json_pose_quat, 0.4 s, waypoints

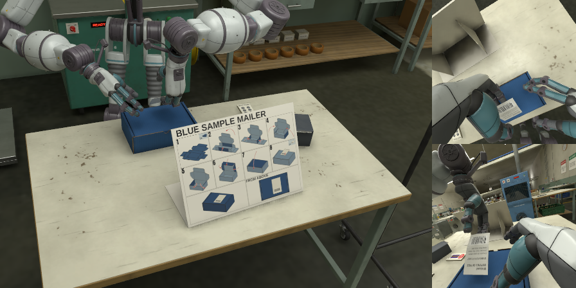R 555 84 147, -6 76 -65, 96 22 17, 113, tips 21 -8 153, 30 125 155, 6 124 155. L 563 182 212, -66 -35 -67, -58 -33 75, 51, tips 21 -22 153, 30 -93 155, 6 -94 155. Base. Camera 1859 287 1019, -78 6 -62, 1 100 8
{"right": {"position": [0.555, 0.084, 0.147], "rotation": [0.276, -0.536, -0.732, -0.317], "gripper": 0.113, "thumb": [0.021, -0.008, 0.153], "index": [0.030, 0.125, 0.155], "middle": [0.006, 0.124, 0.155]}, "left": {"position": [0.563, 0.182, 0.212], "rotation": [0.347, 0.786, -0.463, -0.216], "gripper": 0.051, "thumb": [0.021, -0.022, 0.153], "index": [0.030, -0.093, 0.155], "middle": [0.006, -0.094, 0.155]}, "base": [0.000, 0.000, 0.000]}

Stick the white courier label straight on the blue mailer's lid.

{"right": {"gripper": 0.112, "thumb": [0.021, -0.008, 0.154], "middle": [0.006, 0.125, 0.155]}, "left": {"position": [0.569, 0.168, 0.212], "rotation": [0.348, 0.787, -0.463, -0.213], "thumb": [0.021, -0.023, 0.153], "middle": [0.005, -0.094, 0.155]}, "base": [-0.001, 0.000, 0.000]}
